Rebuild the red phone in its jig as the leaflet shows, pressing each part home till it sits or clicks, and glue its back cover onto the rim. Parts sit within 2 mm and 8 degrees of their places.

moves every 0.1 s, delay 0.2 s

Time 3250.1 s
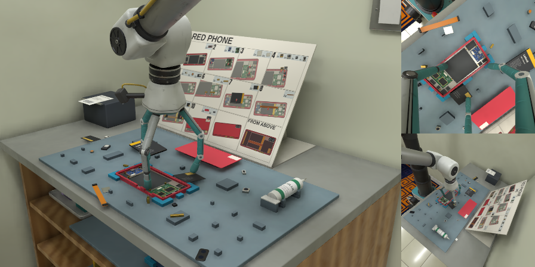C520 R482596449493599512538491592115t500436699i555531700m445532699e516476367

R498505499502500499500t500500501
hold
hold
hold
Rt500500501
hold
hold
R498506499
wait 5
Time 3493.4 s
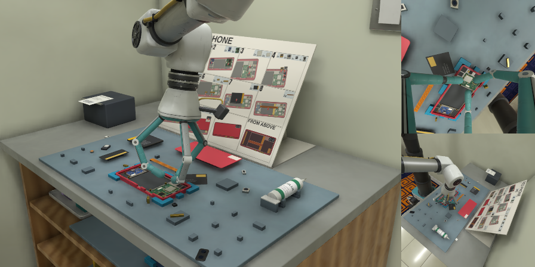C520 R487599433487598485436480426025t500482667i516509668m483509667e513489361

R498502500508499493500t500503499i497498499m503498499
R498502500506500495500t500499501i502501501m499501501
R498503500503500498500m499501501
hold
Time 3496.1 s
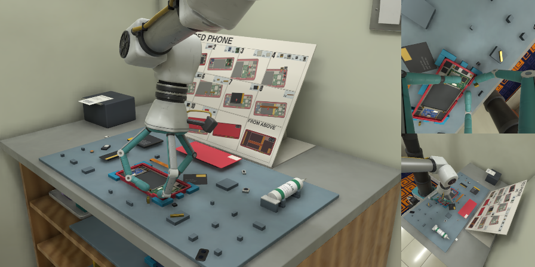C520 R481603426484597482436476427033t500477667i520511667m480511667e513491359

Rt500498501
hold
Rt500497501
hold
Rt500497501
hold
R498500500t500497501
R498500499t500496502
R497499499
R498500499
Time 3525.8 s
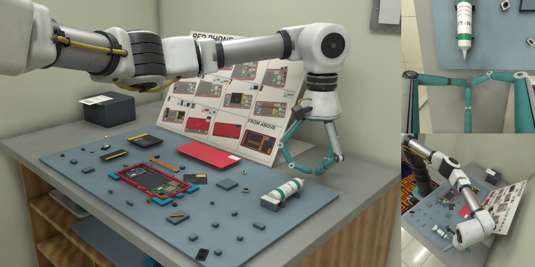C520 R563603446501600495474505596010t500491667i511506668m489506667e471536441

R498477499e510489484
R497472498e511483483
R498468499e512478483
R498468499e512475484
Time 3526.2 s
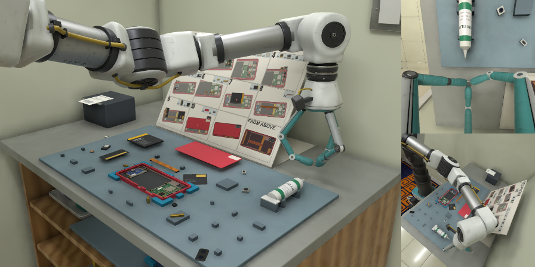C520 R563597447502600495474505596010t500491667i511506668m490506667e471534439

R498470499e512474485
R498473499e512474486
R499473500501500500500e512474486
R498473499e512473487
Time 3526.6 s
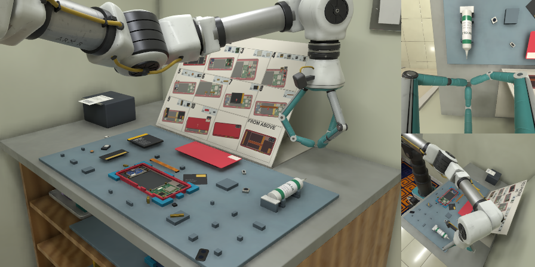C520 R563587446502600495474506596010t500491667i511506668m490506667e472527436

R498473500e511472487
R498472499e511471488
R498472499e512471488
R498471499e512471489
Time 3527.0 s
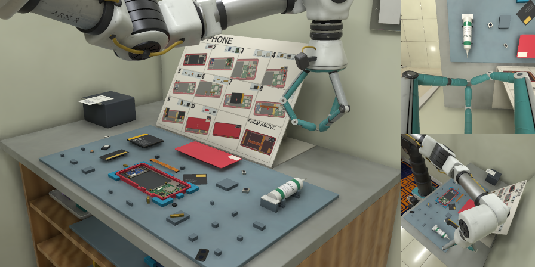C520 R563578447502600496474505596010t500491667i511506668m490506667e472519433

R498473500e512471489
R498472500e512471490
R498474499e512472490
R498473499e512472490
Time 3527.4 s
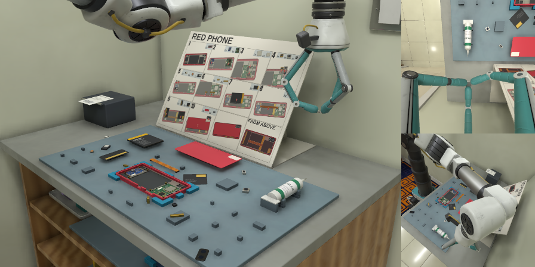C520 R563568447502600495474505596010t500491667i511506668m490506667e473511431

R498472499t500502499i493496495e513472490
R498471499e513472490
R498472499e513472489
R498475499e513473489
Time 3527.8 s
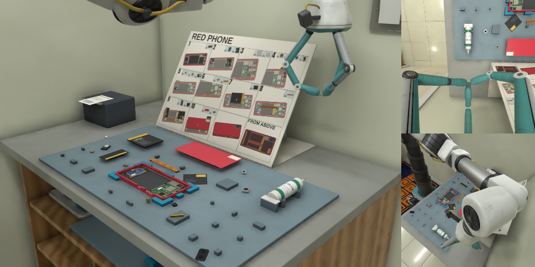C520 R563559447502600495474505596010t500491667i511506668m490506667e473503429

R498480499500500500500e513476489
R498486499e513483489
Re513491490
hold
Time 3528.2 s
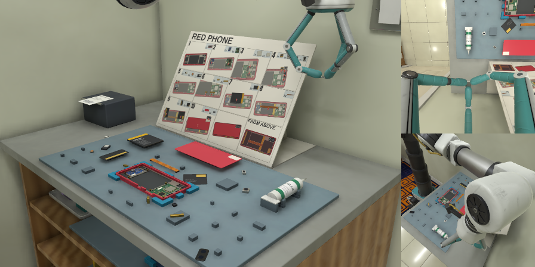C520 R563551446501600495474505596010t500491667i511506667m490506667e474496427

hold
hold
R496499499
R490502497
R480506495
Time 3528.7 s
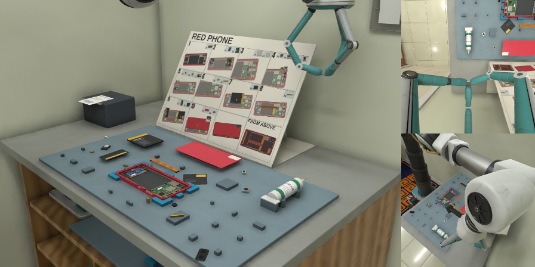C520 R563550446501600495474505596010t500491667i511506667m490506667e475496425

R464512491
R451516487501500500500
R441520484
R438521483502500501500
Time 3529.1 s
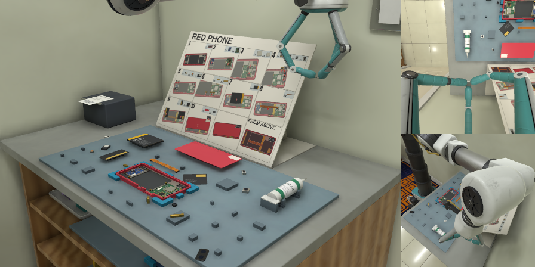C520 R558552445501600496474505597010t500491667i511506667m490506667e470500426

R438521483t500503499i493498497
R439521483501500501500
R444520484501500501500
R451518486e465523489
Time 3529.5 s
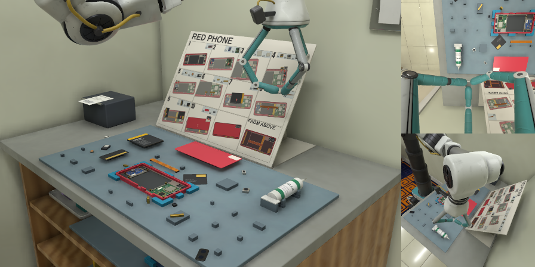C520 R539559440501600498474502597010t500491667i511506667m490506667e451512427

R464513490501501501500e479520487
R475509493e490516487
hold
R493502498
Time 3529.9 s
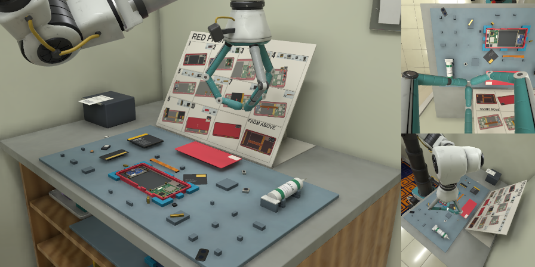C520 R523565435501600499474501597010t500491667i511506668m490507667e435521424

hold
hold
hold
R500503504502500498500e504503497
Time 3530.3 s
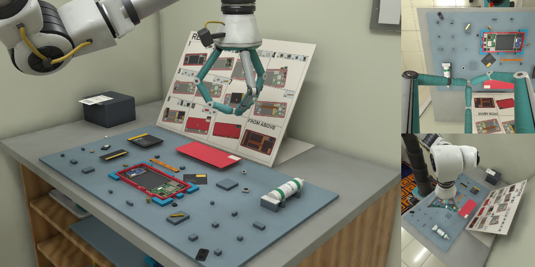C520 R519566434500600500475500597010t500491667i511506668m490507667e433523422

R502506508504500495500e501507493
R504511513508500492500e496513487
R506514516510500489500t500503498m505497497e493517482
R507516518512499488500e491520478
R507515518511499488500e492521476
